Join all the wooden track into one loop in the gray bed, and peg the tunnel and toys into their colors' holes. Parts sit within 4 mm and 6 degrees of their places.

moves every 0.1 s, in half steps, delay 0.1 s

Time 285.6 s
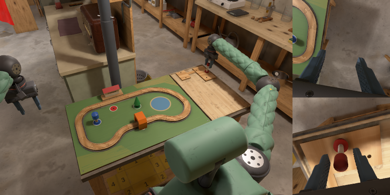C543 R616723580500600500542500409041e666680464 L376653396500600500410500457055e362636276

hold
hold
hold
R499492498
R499484498
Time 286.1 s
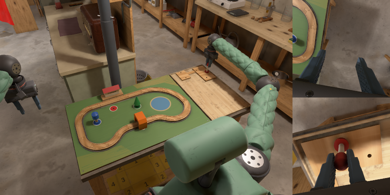C543 R616723580500600500542500409020e666679464 L376653397500600500410500457055e362636276

R501466496
R499448496
R488434490
R472432481
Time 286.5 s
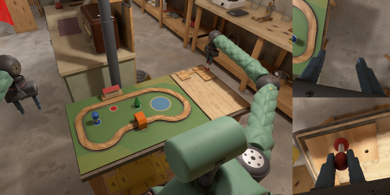C543 R615715580500600500542500409020e666678464 L376653397500600500410500457055e362636276

R445430467e481478509
R420430452e481476509
R399432439e475478514
R390442434e471486514
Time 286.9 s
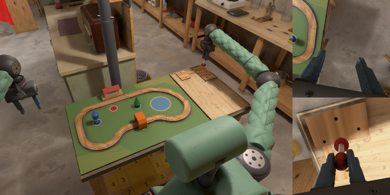C543 R602701572500600500542500409020e664672464 L376653397500600500410500457055e362635276

R382460432e466490517
R383480430e463498518
R381488430e458500521
R383494430e453504524
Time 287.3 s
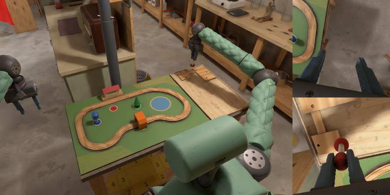C543 R577694558500600500542500409020e660670466 L375653397500600500410500457055e362635276

R381496430e446500526
R383498430e442500527
R384498433e438498526
R384498433e434500526
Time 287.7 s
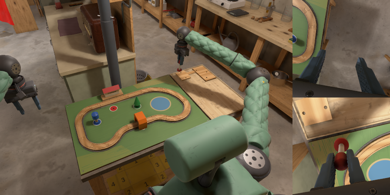C543 R551694544500600500542500409020e652669470 L375653396500600500410500457055e362635276

R387498431e428498527
R385496431e424498525
R385498431e420500524
R385496431e412496524
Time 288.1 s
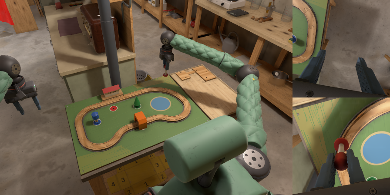C543 R526694529500600500542500409020e639668475 L375653396500600500410500457055e362635276

R385498431e406496522
R388498434e407500518
R385496431e399496516
R386496433
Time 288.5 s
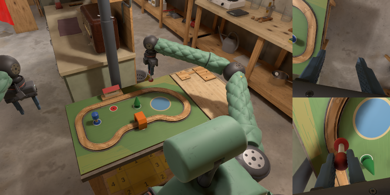C543 R500694515500600500542500409020e621666480 L375653396500600500410500457055e362635276

R386496433
R385498431e390498505
R385502431e387494500
R385508431e382502497
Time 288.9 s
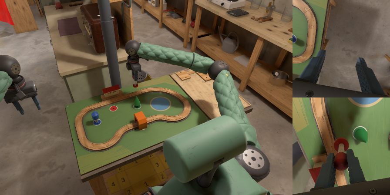C543 R475694501500600500542500409020e601665482 L375653396500600500410500457055e362635276

R387524431e383512493
R388540434e384520489
R404550443e401526488
R422554452
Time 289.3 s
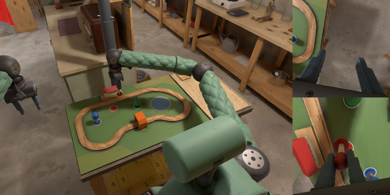C543 R451701487500600500542499409020e578665480 L375653396500600500410500457055e362635276

R453556469
R476554482
R493548494
R501540498
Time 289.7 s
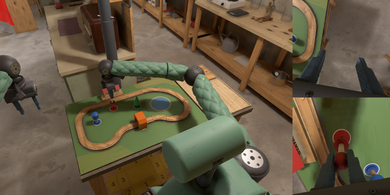C543 R441713481500600500542500409020e567671479 L375653396500600500410500457055e362635276

R504526499
R502514499
hold
R502500499
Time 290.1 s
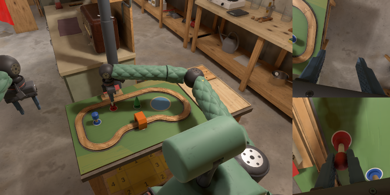C543 R441719481500600500542500409020e567675479 L375653396500600500410500457055e362635276

hold
hold
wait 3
R504496499
R506496500
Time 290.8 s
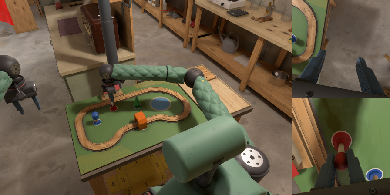C543 R441719481500600500542500409020e567675479 L375653396500600500410500457055e362635276

hold
hold
hold
R501504498
R501512498502500501500
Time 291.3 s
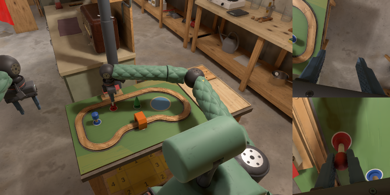C543 R441719481500600500542500409020e568675480 L375653396500600500410500457055e362635276

R501514498
R502512499e492506498
R502510499
R502508499
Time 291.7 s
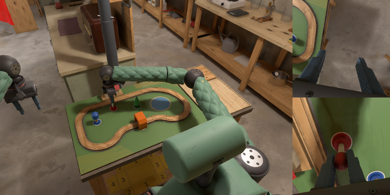C543 R441722481500600500542500409020e568676480 L375653396500600500410500457055e362635276

R502508499
R502510499
R502510501
R502510501
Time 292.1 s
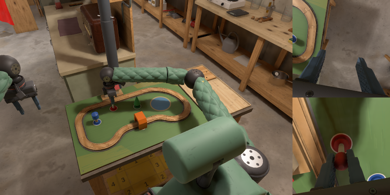C543 R441724481500600500542501409020e568677480 L375653396500600500410500457055e362635276

hold
hold
hold
R502504499
R502500501500500500522
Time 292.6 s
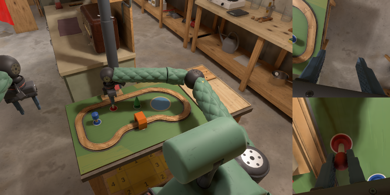C543 R441724481500600500542500409020e568677480 L375653396500600500410500457055e362635277

R502498501
hold
R503496497502500501500
hold
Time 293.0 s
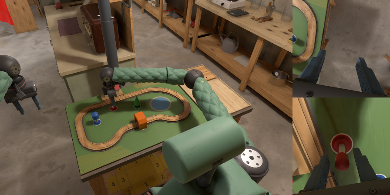C543 R441725482500600500542500409042e568678480 L375653396500600500410500457055e362635276

R502490499
R502482501
R502460501
R502438499
